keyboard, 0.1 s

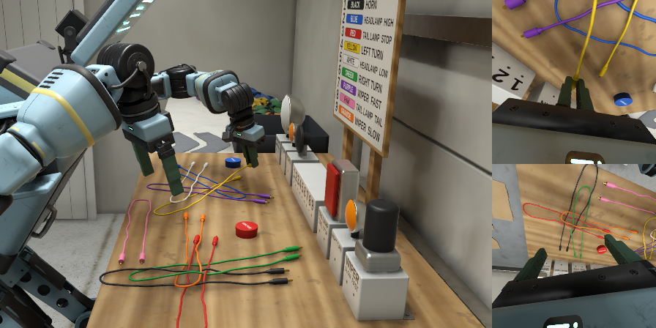R -143 298 867, 23 96 16, -56 0 83, 110. L 31 442 1449, 23 95 22, -70 0 71, 10. Base. Camera 519, 1 30 96, 100 -3 0

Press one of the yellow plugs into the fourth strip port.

L> d12 r12 s19 e6 x10
